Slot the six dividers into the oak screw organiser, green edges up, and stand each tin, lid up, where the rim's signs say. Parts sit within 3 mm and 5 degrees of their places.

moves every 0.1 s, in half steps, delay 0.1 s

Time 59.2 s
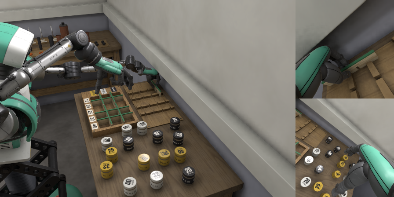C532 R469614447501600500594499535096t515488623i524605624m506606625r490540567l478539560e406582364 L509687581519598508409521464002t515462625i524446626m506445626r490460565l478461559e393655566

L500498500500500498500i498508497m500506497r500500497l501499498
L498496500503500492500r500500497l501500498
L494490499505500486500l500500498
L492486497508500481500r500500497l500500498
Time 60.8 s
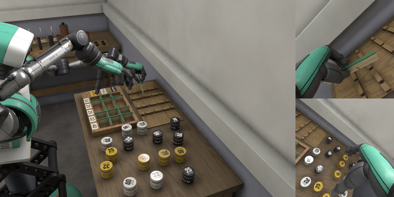C532 R469614447501600500594500535096t515488623i524605624m506606625r490540567l478539560e406582364 L486673569521598505404522483001t515462624i524446626m507445625r490458556l478458551e373656580

L434498431500570504500
L436498432502570504500
L436500432502570504500
L436498433499570506500
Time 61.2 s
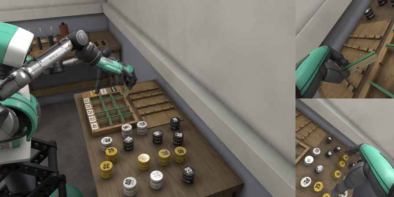C532 R469614447501600500594499535096t515488623i524605624m506606625r490540567l478539560e406582364 L473672555519598498406518529001t515462624i524446626m507445625r490458556l478458551e364655584

L436498433499570506500
L438498432499570506500
L440498432499570506500
L446498438499566506500
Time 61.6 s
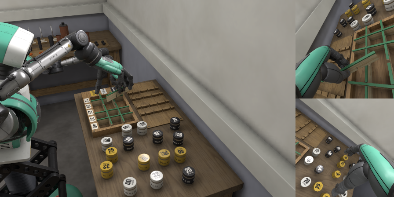C532 R469614447501600500594499535096t515488623i524605624m506606625r490540567l478539560e406582364 L460672542513599492429515569001t515462624i524446626m507445625r490458556l478458551e362656584

L453498449499558506500
L465504462500540504500
L478510476500522502500
L489508487500510502500
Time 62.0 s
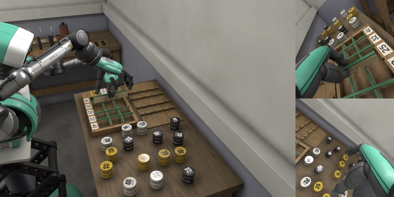C532 R469614447501600500594499535096t515488623i524605624m506606625r490540567l478539560e406582364 L450673531506599489460513591001t515462624i524446626m507445625r490458556l478458551e366657582

hold
hold
L500500500
hold
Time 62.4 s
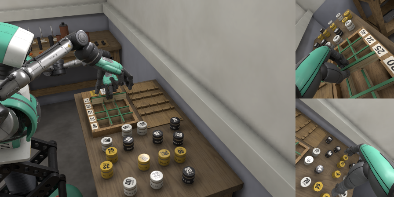C532 R469614447501600500594499535096t515488623i524605624m506606625r490540567l478539560e406582364 L449674530505599488464512593001t515462624i524446626m507445625r490458556l478458551e366658582

L498504498500496502500
L498508498500490502500
L498512498500490502500
L500512498e491496505
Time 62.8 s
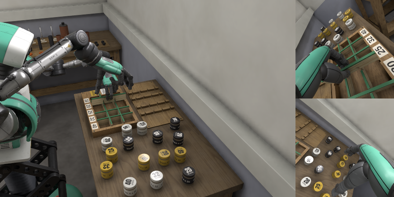C532 R469614447501600500594499535096t515488623i524605624m506606625r490540567l478539560e406582364 L449675529504599488460512591001t515462624i524446626m507445625r490458556l478458551e366658582

L500512498e496496504
L500510500e496500502
L500510500
L500510500
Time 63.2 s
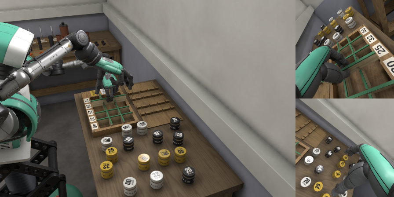C532 R469614447501600500594499535096t515488623i524605624m506606625r490540567l478539560e406582364 L449678529504599488459512590001t515462624i524446626m507445625r490458556l478458551e364658583

L500512500
L500512500
L498510500
L498510500
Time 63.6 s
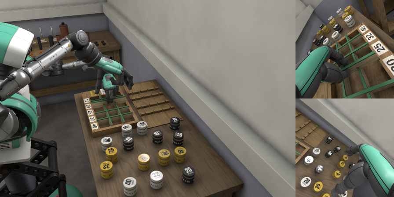C532 R469614447501600500594499535096t515488623i524605624m506606625r490540567l478539560e406582364 L449680529504599488459512590001t515462624i524446626m507445625r490458556l478458551e364659582

L500510500
L500510500
L500510500
L500512500
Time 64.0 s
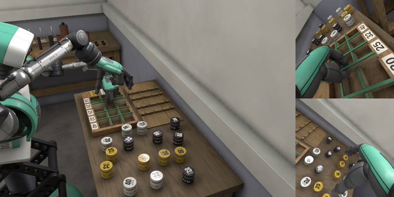C532 R469614447501600500594499535096t515488623i524605624m506606625r490540567l478539560e406582364 L449682529504599488459512590001t515462624i524446626m507445625r490458556l478458551e363660582

L500512500
L500510500
L500510500
L500510500
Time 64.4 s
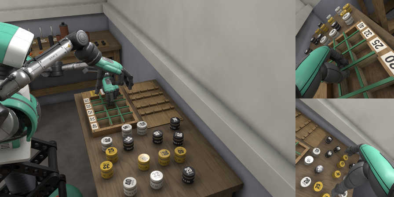C532 R469614447501600500594499535096t515488623i524605624m506606625r490540567l478539560e406582364 L449685529504599489459512591001t515462624i524446626m507445625r490458556l478458551e363660582

L500510500
L498510500
hold
Lt503487496i498508497m499507497r500499500
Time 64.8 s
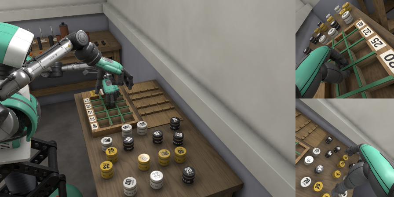C532 R469614447501600500594499535096t515488623i524605624m506606625r490540567l478539560e406582364 L449687529504599489459512590001t515461624i524446626m507445625r490458556l478458551e362661582

L500502500
hold
Lt502489496i499506497m500505497
Lt501496499i500502499m500502499
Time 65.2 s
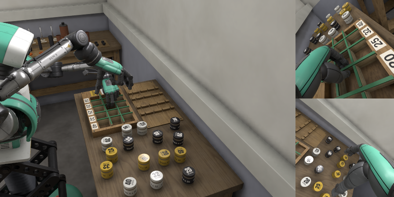C532 R469614447501600500594499535096t515488623i524605624m506606625r490540567l478539560e406582364 L449687529504599489459512590001t515462625i524446626m506445625r490457556l478458551e362661582

L500500500t500501500i500499500m500499500
Lt500501500i500499500m500499500
Lt500502500i499498500m500498500
Lt500502500i500497500m500497500
Lt500505500i500494500m500495500r500501501l500500501
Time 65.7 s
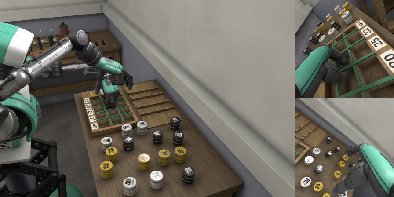C532 R469614447501600500594499535096t515488623i524605624m506606625r490540567l478539560e406582364 L449687529504599489459512590005t514464625i524445626m506443625r490457556l478458551e362661582

Lt500508500i500490500m500491500r500502503l500501504
Lm500493500r500503504l500501503
Li500495500r500501506l501502505
Ll500501503
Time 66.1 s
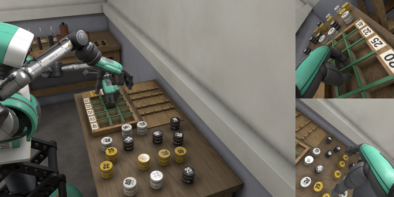C532 R469614447501600500594499535096t515488623i524605624m506606625r490540567l478539560e406582364 L449687529504599489459512590020t514471625i524436626m506435625r490459559l478459554e362661582

R500498498 Lr500500503l500500503
R507494491502500498500 Lr500500502l500500502
R516484477506502499500 Lr500500502
R528474459510504497500 Lr500500502
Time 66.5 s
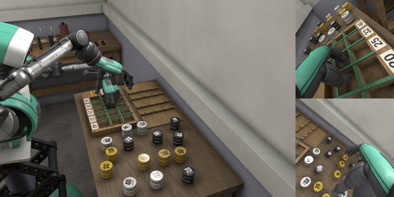C532 R469613446501600500594499535096t515488623i524605624m506606625r490540567l478539560e406583364 L449687529504599489459512590023t514472625i524434626m506434625r490460563l478460557e362661582

R540466440513506495500e493534469 Lr500500502l501500501
R550462420517508494500e492546461
R556462403519508492500e494560457
R561472387523508494500e498574456 Ll500501501
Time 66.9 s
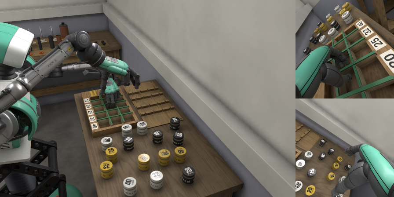C532 R477607435504599509595493531096t515488623i524605624m506606625r490540567l478539560e405590358 L449687529504599488459512590023t514472625i524434626m506434625r490460566l479460559e362661582

R564488378522506496500e506586458
R569506374524504496500e515594465
R572530380522500498500e523602474
R572556397522496500500e535610487
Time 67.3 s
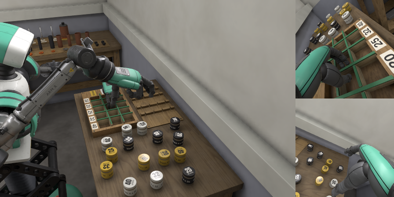C532 R489604412508596526596485525096t515488623i524605624m506606625r490540567l478539560e406607349 L449686529504599489459512590023t514472625i524434626m506434625r490460566l479461560e362661582

R576578421520492504500
R579596449516486504500e555604517
R581614476508480503500e571604537
R581624510496470500500
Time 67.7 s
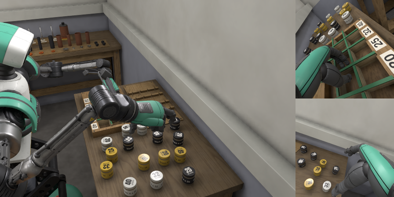C532 R504618395505591540594483528096t515488623i524605624m506606625r490540567l478539560e414628349 L449687529504599489459512590023t514472625i524434626m506434625r490460566l479461560e362661582

R581626540486464497500
R572616569480458494500
R561600592479454492500
R550580605475452490500e570514585
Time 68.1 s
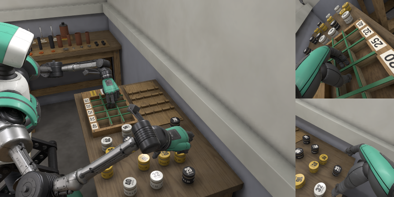C532 R520643401496593535584484551096t515488623i524605624m506606625r490540567l478539560e431644362 L449687529504599489459512590023t514472625i524434626m506434625r490460566l479461560e362661582

R539562610473454489500e562500584
R528544605473456487500e553490577
R521530594475460488500
R514516580479464488500
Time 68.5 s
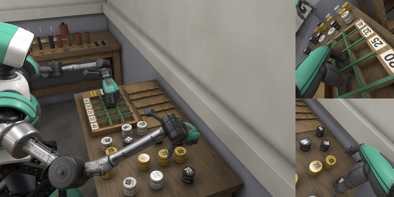C532 R529657422493598516562491578096t515488623i524605624m506606625r490540567l478539560e444645379 L449687529504599489459512590023t514472625i524434626m506434625r490460566l479461560e362661582

R510510563483472490500
R505504547487478491500
R503500528491486493500
R501500514
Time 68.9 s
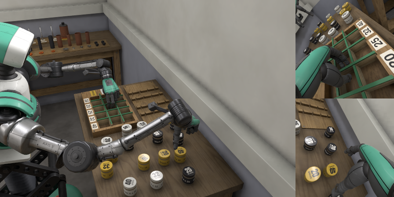C532 R532660435499600502543499590096t515488623i524605624m506606625r490540567l478539560e450642391 L449687529504599489459512590023t514472625i524434626m506434625r490460566l479461560e362661582

hold
hold
hold
hold
R500502500i500498501 L500496500
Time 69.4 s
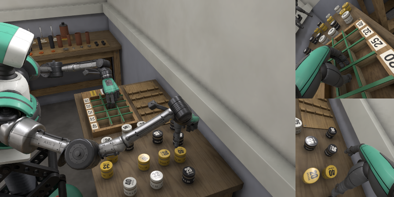C532 R532660437500600500541500591096t515488623i524605624m506606625r490540567l478539560e451642392 L449687529504599489459512590023t514472625i524434626m506434625r490460566l479461560e362661582

R498514500t500506501i500491501m500494500 L500476500
R498532500t500511501i500486501m500488500 L498452500
R498550498t500511501i500488500m500488500 L498422502
R500560498t500512500i500490499m500488500 L495408510500498500500t501502500i500498500m500498500
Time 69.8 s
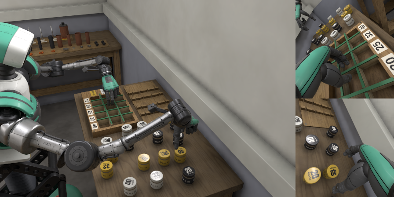C532 R532664437500600500541500591086t515496624i524594626m506598625r490540567l478539560e450643392 L448680529504599489459512590023t514472625i524434626m506434625r490460566l479461560e363660582

R500556498498500500500t500513500i500490500m500488500 L483414532502490502500t501507500i500492500m500492500
R498542500t500511500i500495500m500489500 L466438557504482502500t500513500i500487500m500487500
R498522500t500506500i500496500m500495500 L454456578504472502500t500517500i500483500m500484501
Rt500503500i500498500l501500499 L449468589504466504500t500518499i500482499m500483500e413456530
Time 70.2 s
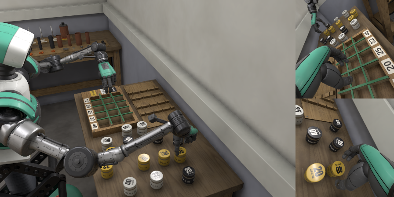C532 R532675437500600499541501591060t515509624i524584625m506584625r490540567l478539560e449648390 L444665537504599490451510587041t515481625i524425626m506425625r490460566l479461560e362654585

Rt500509500i500494500m500496500r500501498l501500498e499494494 L447472595504466504500t500519500i500482500m500482500e405448525
Rt500502500i500499500m500498500r500500499l500500499 L447474595504466504500t500518499i500486500m500482499
R500498500t500499500m500499500 L447476595504466504500m500488500
Rr500500501l500500501 L446476597506466505500i500494500
